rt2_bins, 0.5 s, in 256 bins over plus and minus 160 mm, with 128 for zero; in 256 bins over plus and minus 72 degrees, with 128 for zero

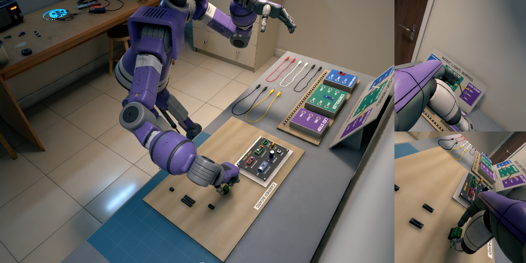R 388 -519 35, 10 -1 -99, 44 90 3, 16, tips 15 25 125, 15 68 126, 6 44 74, -10 40 66. L 475 2 364, 34 -81 -48, -92 -38 0, 96, tips 15 12 123, 21 -106 124, 4 -106 125, -13 -107 122. Base. Camera 477 -1101 864, -21 69 -70, 96 26 -4

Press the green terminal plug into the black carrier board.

0 128 128 128 128 128 128 240 128 134 128 129 120 128 128 128 128 128 128 128 128 128 128 128 128 128 0 128 128 128 128 128 128 128 128 128 128 128 128 128 128 128
